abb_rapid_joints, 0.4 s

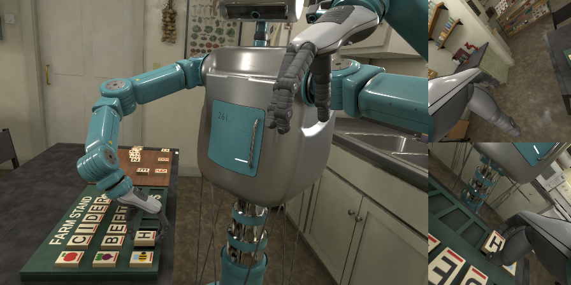R joints 79 14 -106 71 -60 66 82, 393 -29 806, -1 0 -100, -80 60 1, 46, tips 16 16 124, 21 77 125, 4 77 125. L joints 67 73 -17 131 83 -106 46, 387 339 1183, 0 0 -100, -100 0 0, 96, tips 15 12 123, 21 -106 124, 4 -106 125. Torso joints 320. Base. Camera 709 509 1234, -68 -69 -27, -73 68 9
T_ROB_R: MoveAbsJ [78.5,14.4,-105.6,71.4,-60.4,65.9,81.5], vmax, fine, tool0;
T_ROB_R: g_MoveTo 45.7;
T_ROB_R: Set_thumb [15.7,16.1,124.4];
T_ROB_R: Set_index [21.0,76.5,125.2];
T_ROB_R: Set_middle [3.9,77.1,125.2];
T_ROB_L: MoveAbsJ [66.8,72.8,-16.8,130.7,82.5,-105.7,45.6], vmax, fine, tool0;
T_ROB_L: g_MoveTo 96.0;
T_ROB_L: Set_thumb [15.2,12.0,123.1];
T_ROB_L: Set_index [21.2,-105.7,124.2];
T_ROB_L: Set_middle [4.1,-106.2,125.3];
Set_torso [320.4];
Set_base [0.0,0.0,0.0];

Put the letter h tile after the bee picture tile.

T_ROB_R: MoveAbsJ [77.1,13.6,-105.8,69.3,-60.6,65.6,80.1], vmax, fine, tool0;
T_ROB_R: g_MoveTo 30.6;
T_ROB_R: Set_thumb [15.9,23.4,123.3];
T_ROB_R: Set_index [21.0,71.5,124.2];
T_ROB_R: Set_middle [3.9,74.1,124.7];
Set_base [-0.1,-0.1,0.0];
